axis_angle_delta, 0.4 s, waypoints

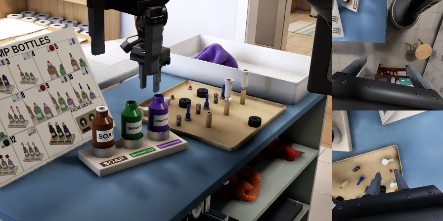R 602 -299 91, 0 0 -100, 96 -29 0, 37. L 389 358 405, 0 0 -100, -91 42 0, 110. Base. Camera 80 1046 650, 30 -86 -40, -94 -34 3

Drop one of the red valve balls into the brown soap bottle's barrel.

right position: 0.0 -3.0 -4.0; rotation: 0.05 0.51 0.86 0.1
left position: 0.0 0.1 0.0
base: 0.0 0.0 0.0
